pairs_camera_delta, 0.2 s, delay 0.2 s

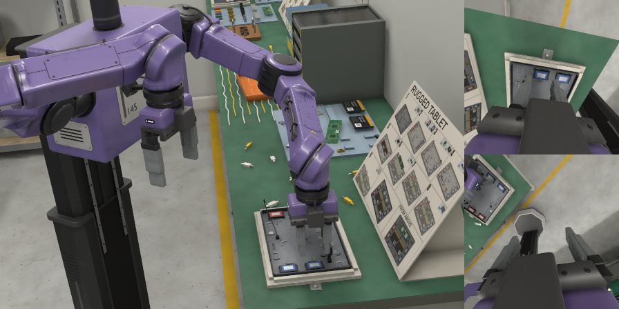R -102 19 1166, 8 88 46, -49 44 -75, 94. L 169 192 1360, 9 88 46, -99 10 -1, 40. Base. Camera 882, -8 -88 -46

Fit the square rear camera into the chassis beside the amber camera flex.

R: position x=+0 y=+0 z=+0 | L: position x=+9 y=-62 z=+91 rotation rx=-0.8 ry=-10.8 rz=-5.4 grip=-16 | base forward=+0 left=+0 turn_left=+0.0
